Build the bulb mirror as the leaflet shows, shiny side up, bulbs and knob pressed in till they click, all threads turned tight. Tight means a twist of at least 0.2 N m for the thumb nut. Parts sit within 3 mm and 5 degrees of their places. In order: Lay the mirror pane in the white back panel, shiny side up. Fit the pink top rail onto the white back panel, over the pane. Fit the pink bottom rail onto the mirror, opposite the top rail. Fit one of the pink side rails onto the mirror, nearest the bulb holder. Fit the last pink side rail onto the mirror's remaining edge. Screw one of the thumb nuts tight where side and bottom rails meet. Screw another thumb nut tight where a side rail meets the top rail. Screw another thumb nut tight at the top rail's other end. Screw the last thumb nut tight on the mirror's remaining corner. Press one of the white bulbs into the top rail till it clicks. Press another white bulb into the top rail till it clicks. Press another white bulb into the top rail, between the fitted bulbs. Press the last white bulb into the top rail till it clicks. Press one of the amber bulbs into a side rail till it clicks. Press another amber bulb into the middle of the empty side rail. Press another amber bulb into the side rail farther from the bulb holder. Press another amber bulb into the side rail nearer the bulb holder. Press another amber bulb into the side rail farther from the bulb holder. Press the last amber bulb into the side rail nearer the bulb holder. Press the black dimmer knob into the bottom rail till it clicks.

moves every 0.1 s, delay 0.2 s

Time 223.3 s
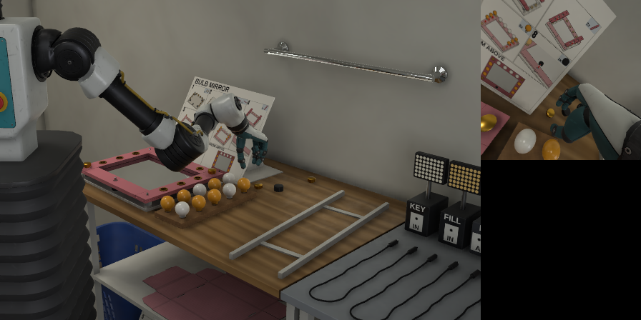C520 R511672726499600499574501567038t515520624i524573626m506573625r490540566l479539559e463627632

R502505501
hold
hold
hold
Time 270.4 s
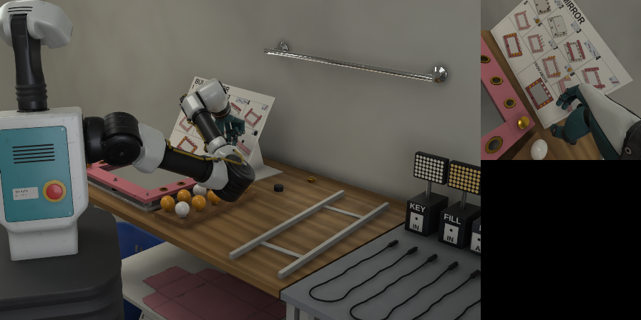C520 R492662736508600500538497593039t515520624i524574625m506574625r490540566l478539559e495653644

R493499496500501499500
R486499491500503499500
R488501483500511499500
R499503475500520498500
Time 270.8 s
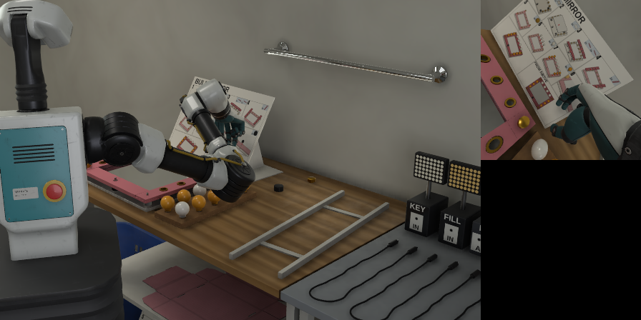C520 R491662736508600500538497592039t515520624i524574625m506574625r490540566l478539559e495654644

R521506475500528498500
R542508480499531498500
R559509488499530498500
R566510495499526498500
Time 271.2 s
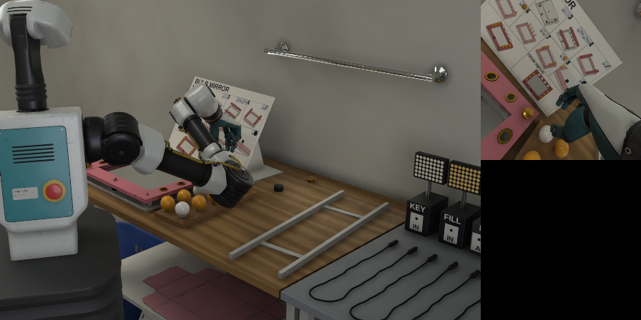C520 R494664727510599498563495577039t515520624i524574625m506574625r490540566l478539559e496654640

R566510505499514498500
R563511515499499498500
R559509521499484497500
R555506522500474498500
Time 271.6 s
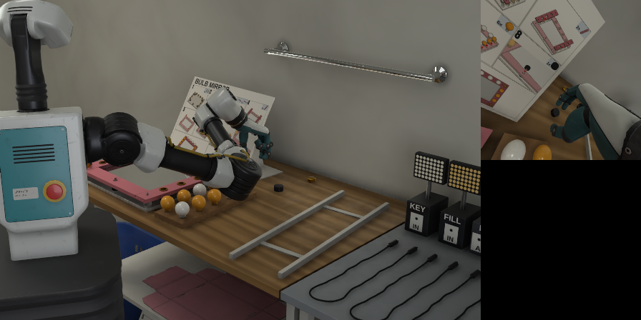C520 R517669726510599493583495556038t515520624i524574625m506574625r490540566l478539559e500650639

R548501520501470498500
R543498516502471498500
R539499514502474498500
R533501511501477499500
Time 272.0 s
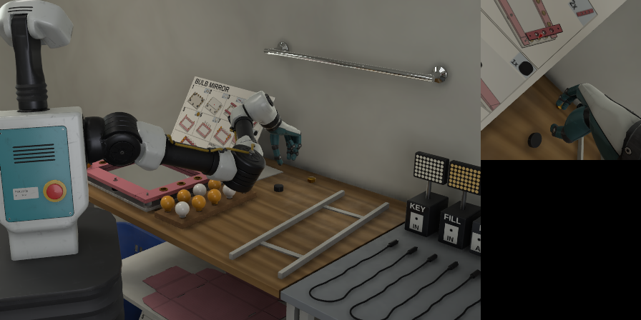C520 R541672736514599496559495580038t515520624i524574625m506574625r490540566l478539559e502643641

R528504510501480499500
R518506507501485499500
R509507504501491499500
R501504501
